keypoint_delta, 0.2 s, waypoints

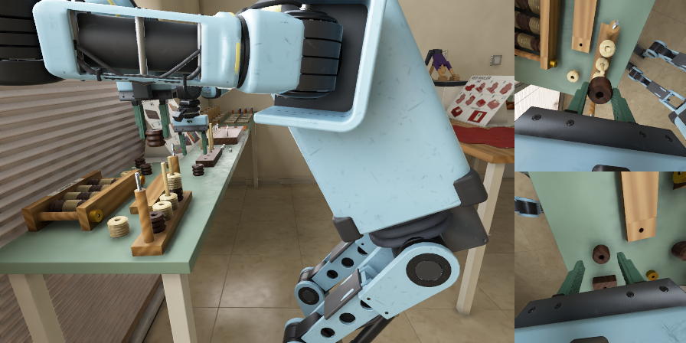R -227 238 963, 1 100 1, -100 1 -2, 60. L -236 111 642, 0 100 1, 100 0 1, 41. Base. Camera 1109, -1 32 95, 100 5 0

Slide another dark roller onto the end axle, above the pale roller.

R500522515500500500500500501 L504500502490500500513501500 B500500500
